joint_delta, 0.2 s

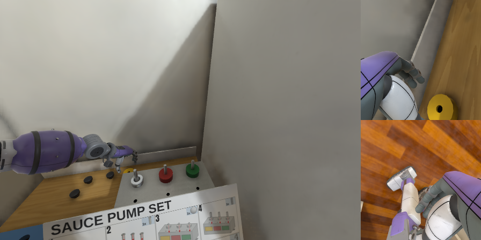R joints -15 23 -25 52 -31 23 -129, -29 -214 472, 75 43 -51, -60 12 -79, 30, tips 15 25 124, 21 69 125, 4 69 126, -12 70 122. L joints 121 67 -121 91 76 -27 9, 564 369 854, 5 13 -99, -93 38 0, 71, tips 15 -4 124, 24 -89 125, 6 -90 125, -10 -40 66. Torso joints 420. Base. Camera 180 18 1331, 88 17 -45, 20 -98 0

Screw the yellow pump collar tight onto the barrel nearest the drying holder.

R500500500500500500500501t500500500i500500500r500500500 L500500500500499500500499t500500500i500501500m500500500r500500500
